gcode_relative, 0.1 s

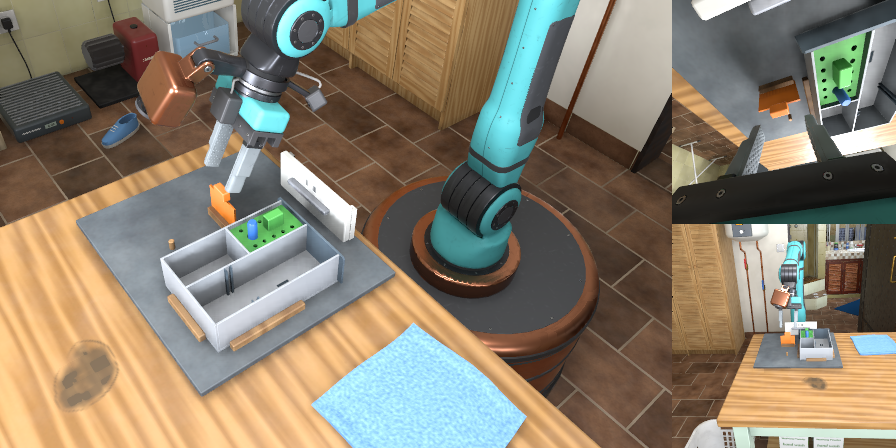R 676 47 113, 43 1 -90, -3 100 0, 52. Camera 920 652 659, -42 -58 -70, -84 53 6

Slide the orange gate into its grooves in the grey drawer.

G91 G1 X-0.1 Y0.3 Z-2.2 A0.2 B0.4 C0.8 S52.5
